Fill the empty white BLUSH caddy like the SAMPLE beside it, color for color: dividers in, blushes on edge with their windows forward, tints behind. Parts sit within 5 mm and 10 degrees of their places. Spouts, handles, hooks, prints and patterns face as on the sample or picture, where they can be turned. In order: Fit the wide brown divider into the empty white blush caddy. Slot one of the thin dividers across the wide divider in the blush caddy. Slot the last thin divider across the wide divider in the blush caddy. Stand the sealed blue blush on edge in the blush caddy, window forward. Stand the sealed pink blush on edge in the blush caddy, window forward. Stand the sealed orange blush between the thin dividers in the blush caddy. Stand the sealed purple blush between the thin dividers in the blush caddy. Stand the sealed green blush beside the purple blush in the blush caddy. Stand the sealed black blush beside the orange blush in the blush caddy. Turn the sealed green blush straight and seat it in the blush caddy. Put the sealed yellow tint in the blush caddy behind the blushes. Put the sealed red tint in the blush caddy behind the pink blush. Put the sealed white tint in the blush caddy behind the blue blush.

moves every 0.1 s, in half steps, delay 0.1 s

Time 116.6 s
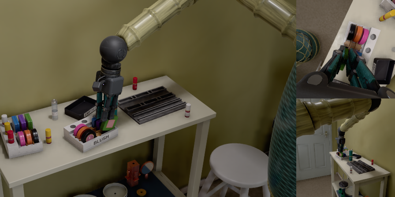C532 R476713567492599492431501573015e572610638

R492506491517500483500
R494506495512500489500
R495504496508500494500
hold
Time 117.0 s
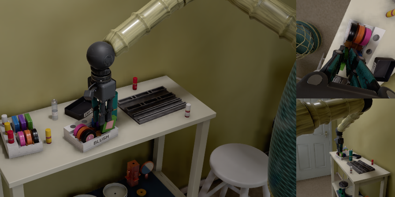C532 R474714566503600502431500573015e563609627

R500498500501500498500
hold
hold
R497508497501500498500
